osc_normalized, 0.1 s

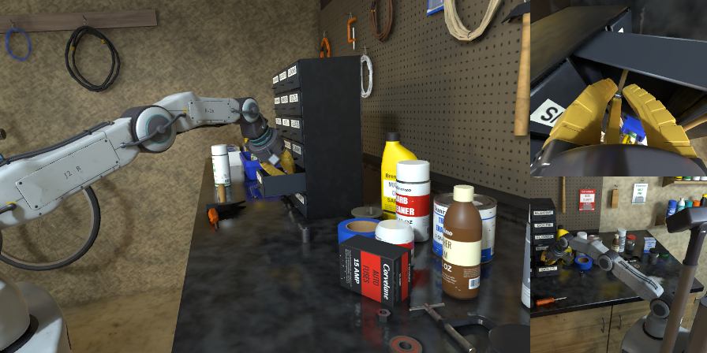R 796 63 129, 64 5 -77, -73 37 -58, 11. Camera 86 -630 324, 66 73 -20, 73 -68 -8

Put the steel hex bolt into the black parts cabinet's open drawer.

[0.021, -0.003, -0.030, -0.015, -0.026, 0.020, 0.83]
